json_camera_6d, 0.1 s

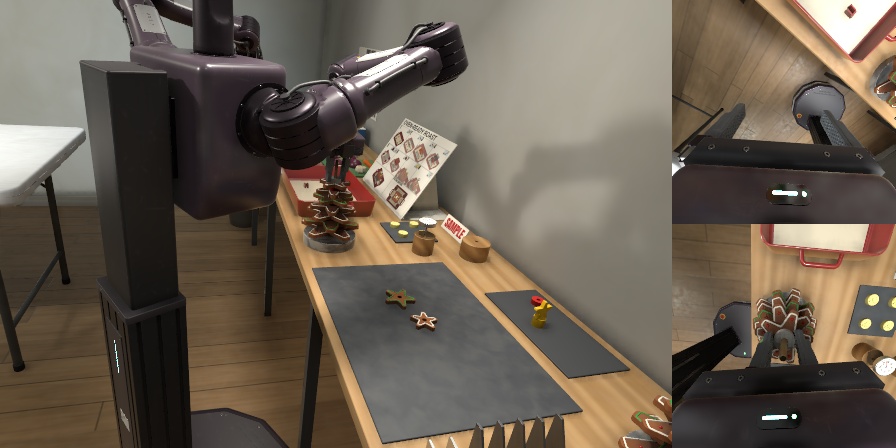R -1 -129 1182, -17 82 54, 91 -9 41, 31. L -281 -300 1355, -10 91 40, 72 35 -61, 110. Base. Camera 555, 10 -91 -40
{"right": {"position": [-0.001, -0.129, 1.182], "rotation": [-0.387, -0.561, 0.732, 0.907, -0.086, 0.413], "gripper": 0.031}, "left": {"position": [-0.281, -0.300, 1.355], "rotation": [0.690, -0.229, 0.687, 0.717, 0.346, -0.605], "gripper": 0.110}, "base": [0.000, 0.000, 0.000]}

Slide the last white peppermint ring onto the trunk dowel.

{"right": {"position": [-0.002, -0.129, 1.183], "rotation": [-0.387, -0.560, 0.733, 0.906, -0.085, 0.414], "gripper": 0.042}, "left": {"position": [-0.281, -0.300, 1.355], "rotation": [0.690, -0.228, 0.687, 0.717, 0.347, -0.605], "gripper": 0.110}, "base": [0.000, 0.000, 0.000]}
